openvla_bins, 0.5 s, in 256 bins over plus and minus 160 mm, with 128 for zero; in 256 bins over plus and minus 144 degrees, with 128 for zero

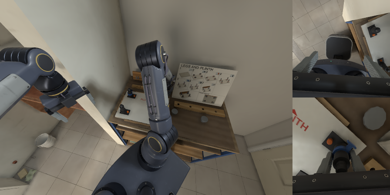R 145 11 814, 1 61 79, 84 -43 32, 41. L -285 52 415, 0 61 79, 69 -57 45, 110. Base. Head -46 52. Camera 726, 0 -61 -79

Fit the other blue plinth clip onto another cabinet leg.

128 130 130 128 128 128 137 128 128 128 128 128 128 255 128 128 128 128 128
